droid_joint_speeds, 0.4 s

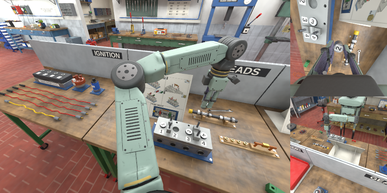R joints -36 114 79 92 66 98 21, 716 -125 202, 1 0 -100, 99 16 1, 28. Torso joints 611. Base. Head 18 38. Camera 238 27 553, 75 24 -62, 31 -95 0

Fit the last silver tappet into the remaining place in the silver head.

[-0.81, -0.08, -0.30, 0.85, -0.11, -0.08, -0.21, 1.00, -0.001, 0.000, 0.000, 0.000, 0.00, 0.00]
